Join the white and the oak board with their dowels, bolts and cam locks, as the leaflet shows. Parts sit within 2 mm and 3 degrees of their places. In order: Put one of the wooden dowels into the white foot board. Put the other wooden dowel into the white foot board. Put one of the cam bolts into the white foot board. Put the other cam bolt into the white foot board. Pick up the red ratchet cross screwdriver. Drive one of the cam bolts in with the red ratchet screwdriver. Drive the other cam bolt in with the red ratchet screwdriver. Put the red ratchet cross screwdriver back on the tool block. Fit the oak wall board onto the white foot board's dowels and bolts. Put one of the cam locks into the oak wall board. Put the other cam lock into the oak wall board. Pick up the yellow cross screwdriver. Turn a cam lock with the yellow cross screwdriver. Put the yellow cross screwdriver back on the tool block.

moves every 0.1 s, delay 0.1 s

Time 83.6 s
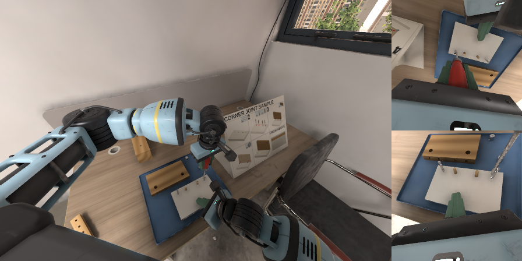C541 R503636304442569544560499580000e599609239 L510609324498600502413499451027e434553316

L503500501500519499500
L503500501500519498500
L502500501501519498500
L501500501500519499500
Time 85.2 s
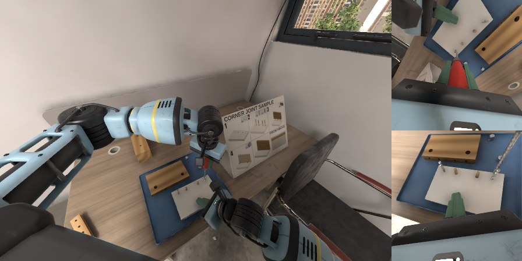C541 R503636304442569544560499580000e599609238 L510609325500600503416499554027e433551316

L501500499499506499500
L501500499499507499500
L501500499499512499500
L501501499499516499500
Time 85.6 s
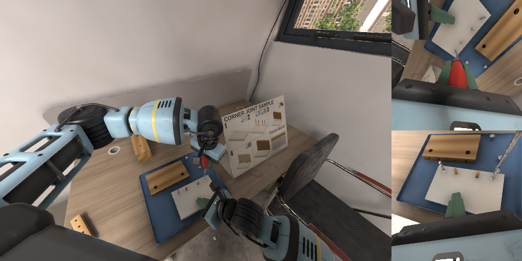C541 R503636304442569544560499580000e599609238 L511609325501600503422499563027e433551316

L501501499499518500500
L501500498498518500500
L501500498498514500500
L501500498498509500500
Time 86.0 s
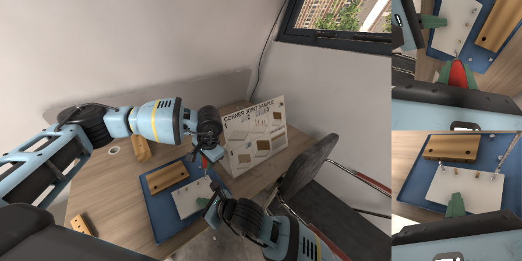C541 R503636304442569544560499580000e599609238 L511609325502600503441498581027e433551316

L500500498498507500500
L500500498499506500500
L500500498498506500500
L500501499498507500500
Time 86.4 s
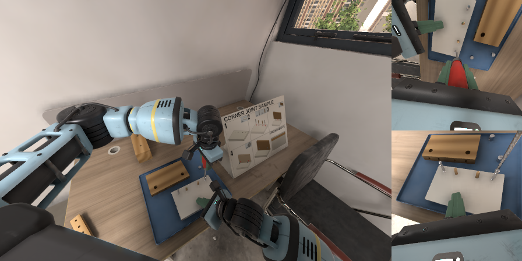C541 R503636304442569544560499580000e599609238 L511609325502600503452498587027e433551316

L500501499498511500500
L500501498498515500500
L500500498498510500500
hold
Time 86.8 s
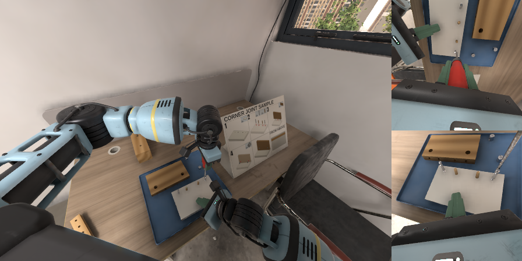C541 R503636304442569544560499580000e599609238 L511609325502600503467498594027e433551316

hold
L500500498499478499500
L500500498499456499500e501500500
L500501499498448499500
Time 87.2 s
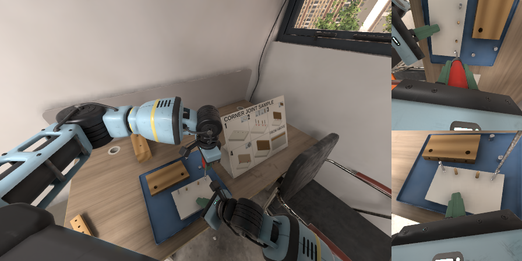C541 R503636304442569544560499580000e599609238 L511609325502600503457498590027e432551316

L500501499498447499500
L500500499499447499500
L500500500499448498500
L500500501499447498500
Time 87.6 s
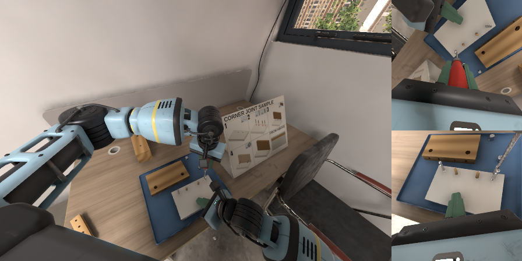C541 R503636304442569544560499580000e599609238 L511609325500600503406499533027e433552316

L500500501500447499500
L500500501500447499500
L500500501501448499500e501501500
L500500501501448499500
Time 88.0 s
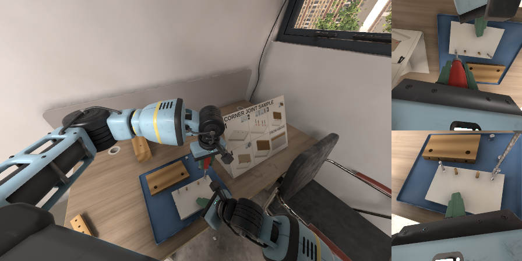C541 R503636304442569544560499580000e599609239 L510609324499600502411500454027e434554316

L500500501501447499500
L500500501501447499500
L500501500500448499500
L500500500500448499500
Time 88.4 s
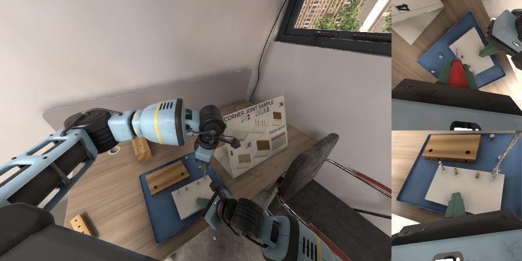C541 R503636304442569544560499580000e599609238 L510609324498600501471501404027e434555316

L500500500500448499500
L500501500500448500500
L500501500500448500500
L501500500500448499500
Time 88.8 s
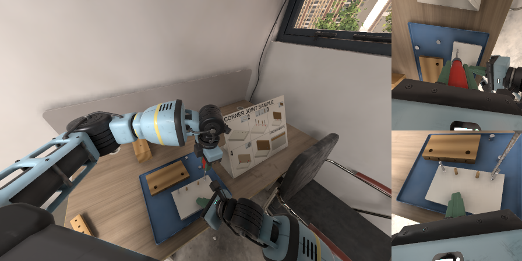C541 R503636304442569544560499580000e599609239 L510609324498600499548500412027e435558315

L500500500500451499500e499502499
L500500501500470500500
L500500501500489500500
hold
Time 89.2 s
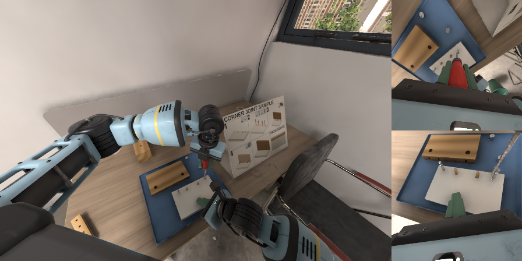C541 R504636305442569544560499580000e599609239 L510610324499600498592500460027e434560315

hold
L501500501500508500500
L501500501500516500500
L500500500500519500500
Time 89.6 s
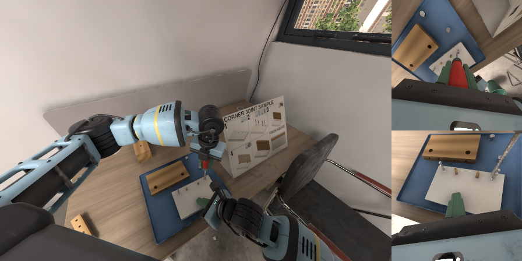C541 R503636305442569544560499580000e599609239 L510610324499600498590501457027e435560315

L500500500500519500500
L500500501500518500500
L500500501499519500500
L500501501499519500500
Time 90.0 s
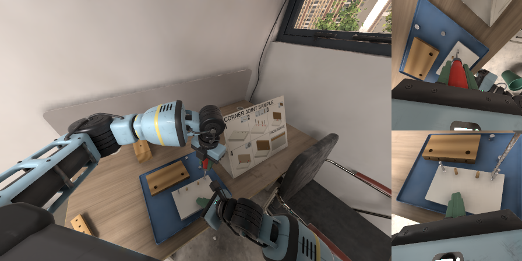C541 R503636305442569544560499580000e599609239 L510610324498600499574501433027e435559315

L500501501500519500500
L500500500500519500500
L500500500500519500500
L500500501500518500500
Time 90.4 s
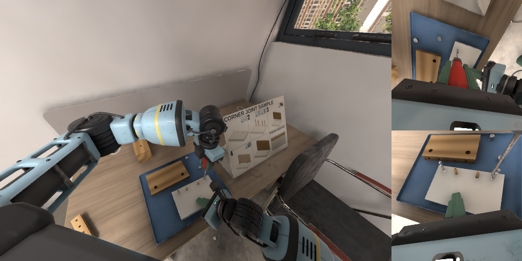C541 R503636305442569544560499580000e599609239 L510610324498600499552500414027e435558315

L500500501500518500500
L500500501500519500500
L500500501500519500500
L500500501500519500500
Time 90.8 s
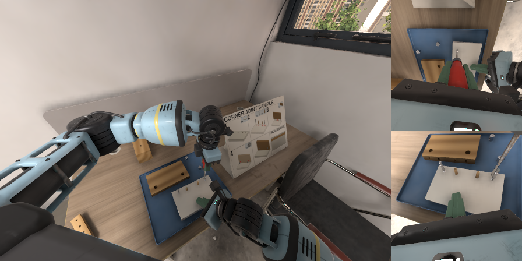C541 R503636305442569544560499580000e599609239 L510610324498600500525500403027e435557315

L500500500500519500500
L500500500500518500500
L501500501500518500500
L501501501500519501500
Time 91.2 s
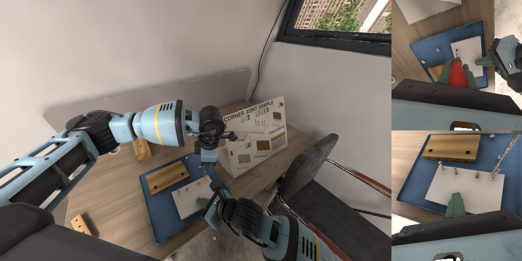C541 R503636305442569544560499580000e599609239 L510610324498600501496501400027e434557316

L500501500500519501500
L500500500499518500500
L500500501499518500500
L500500501500519500500
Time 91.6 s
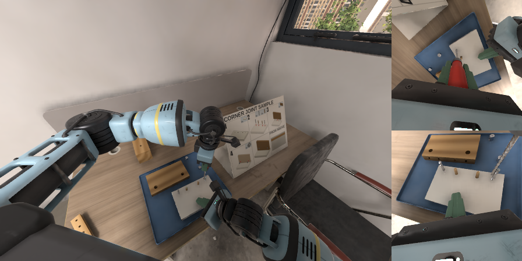C541 R503636305442569544560499580000e599609239 L510610324498600501468500405027e435556316

L500500501500519500500
L500500501500519500500
L500500501500519500500
L500500500500518500500
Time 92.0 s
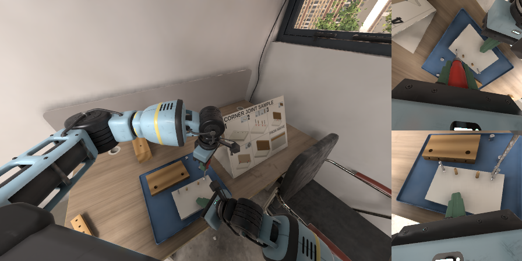C541 R503636305442569544560499580000e599609239 L510610325498600502442500419027e434555316

L501500500500518500500
L501500501500519500500
L500500501500519500500
L500500501499518500500
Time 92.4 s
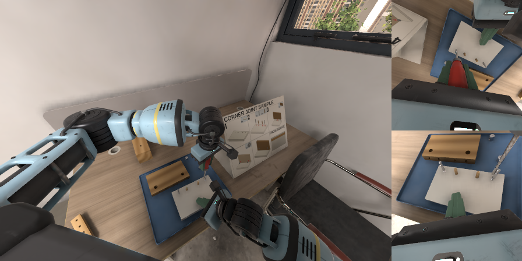C541 R503636305442569544560499580000e599609239 L510610325499600502421500439027e434555316

L501501500499518500500
L501501500500519500500
L501500500500519500500
L500500501500519500500
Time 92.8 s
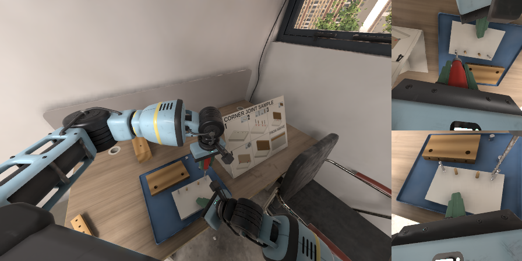C541 R503636305442569544560499580000e599609239 L510610325499600502407500464027e434554316

L500500501500518500500
L500500501500513499500
L501500501500508499500
L501500501500506500500
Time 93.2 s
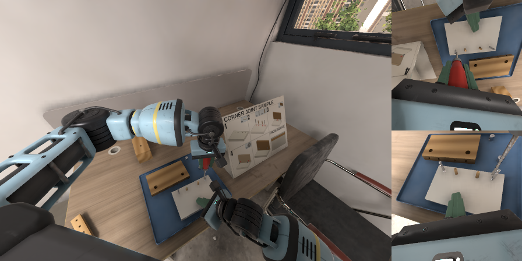C541 R503636305442569544560499580000e599609239 L510610325500600502401500488027e433554316

L501500501500506500500
L501500501500506499500
L500500500500507499500
L500500500500512499500
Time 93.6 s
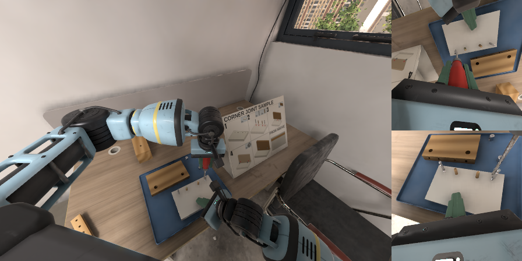C541 R503636305442569544560499580000e599609239 L510610325500600502400500498027e434553316

L501500501500517500500
L501501501500518500500
L501501500500519500500
L501500500499519499500
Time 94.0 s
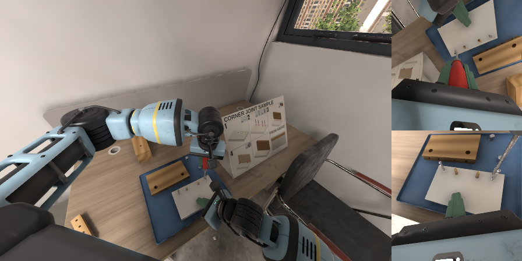C541 R503636305442569544560499580000e599609239 L510610325500600503402499521027e433553316

L501500500499518499500
L501500500499514500500
L501500500499508500500
L501500500499506499500
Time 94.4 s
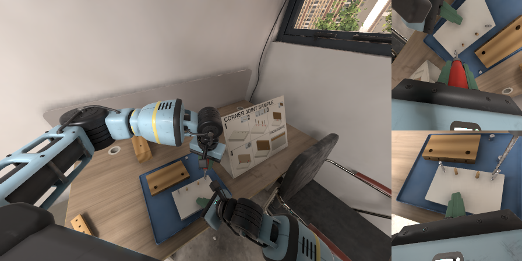C541 R504636305442569544560499580000e599609239 L511610325500600503411499545027e433553316

L501500500499506499500
L501500499499506499500
L501500499499506499500
L501500500499507499500
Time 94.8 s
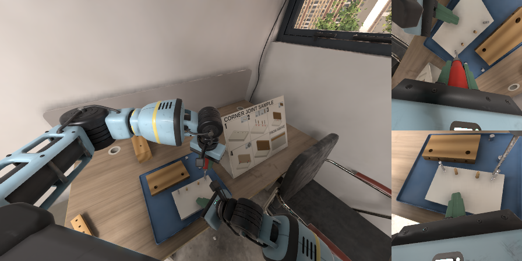C541 R504636305442569544560499580000e599609238 L511610325501600503415499553027e433553316

L501500500499507499500
L501500499499506499500
L501500499499506499500
L501500500499506500500
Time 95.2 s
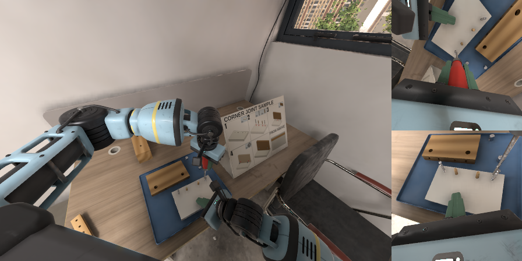C541 R503636305442569544560499580000e599609239 L511610325501600503421499562027e433552316

L501500500499505500500
L500500499499503499500
hold
hold
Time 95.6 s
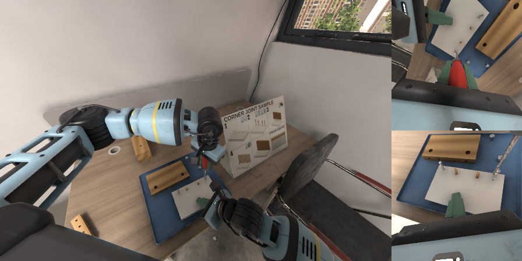C541 R503636305442569544560499580000e599609239 L511610325501600503426499567027e433552316

hold
L501500500499478500500
L501500500499456499500e501501500
L500500500499448499500
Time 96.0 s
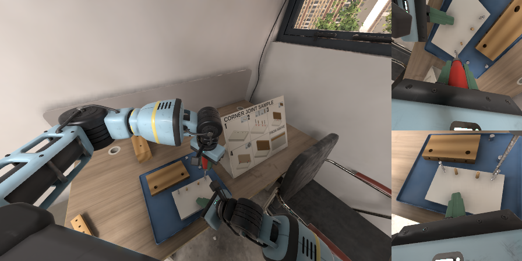C541 R503636305442569544560499580000e599609239 L511610325501600503418499557027e433553316

L500500500499448498500
L500500501500448499500
L500500501500448499500
L500501501500447499500
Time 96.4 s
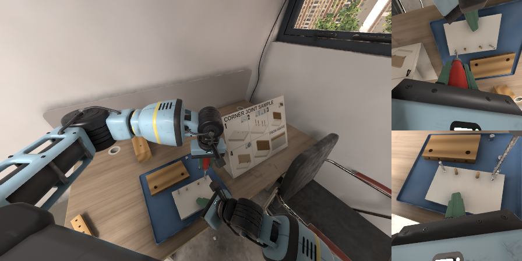C541 R503636305442569544560499580000e599609239 L511610325499600502402500481027e434554316

L500501501501447499500e501501500
L499500501501447499500
L499500501501448500500
L499500502501448500500
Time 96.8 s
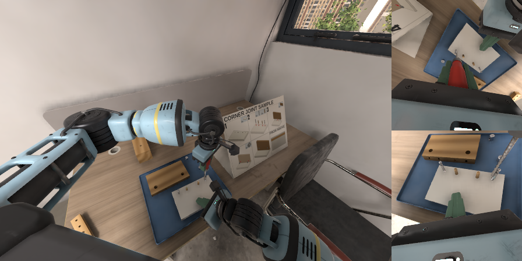C541 R503636305442569544560499580000e599609239 L510610324499600501446500416027e434555316

L501500500501448500500
L500500500500448500500
L500501500500447499500
L500501500500447499500
